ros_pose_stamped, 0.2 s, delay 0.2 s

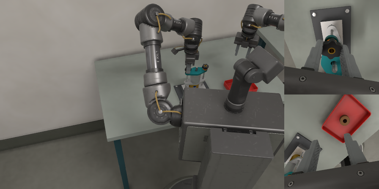R 600 -144 231, 0 0 -100, -29 -96 0, 46. L 494 142 197, 0 0 -100, 100 2 0, 32. Base. Camera -578 223 1172, 66 11 -74, 12 -99 -4
right_pose: {position: {x: 0.6001, y: -0.1438, z: 0.2308}, orientation: {x: -0.989, y: 0.146, z: 0.000, w: 0.001}}
right_gripper: {position: 0.0455}
left_pose: {position: {x: 0.4942, y: 0.1424, z: 0.1974}, orientation: {x: -0.700, y: -0.714, z: 0.000, w: 0.001}}
left_gripper: {position: 0.0315}
base: {forward: 0.0000, left: 0.0000, turn_left: 0.000}

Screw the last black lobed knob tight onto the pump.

right_pose: {position: {x: 0.6003, y: -0.1433, z: 0.2306}, orientation: {x: -0.989, y: 0.146, z: 0.001, w: 0.001}}
left_pose: {position: {x: 0.4943, y: 0.1424, z: 0.1971}, orientation: {x: -0.950, y: -0.313, z: 0.000, w: 0.000}}
left_gripper: {position: 0.0235}
